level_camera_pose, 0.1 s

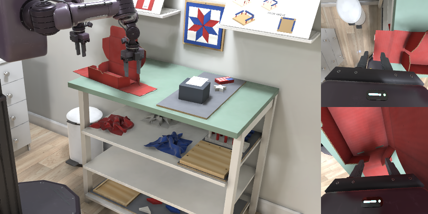R -115 656 1802, 1 100 0, 78 -1 62, 62. L -415 638 2031, 4 100 4, 78 0 -63, 35. Base. Camera 730, 2 42 91, 100 -4 0
R471664701501600500578499562062 L396660758504600504578500437035 B500500500

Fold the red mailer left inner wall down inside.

R471666700500600500578500562062 L390668762500600500578500437035
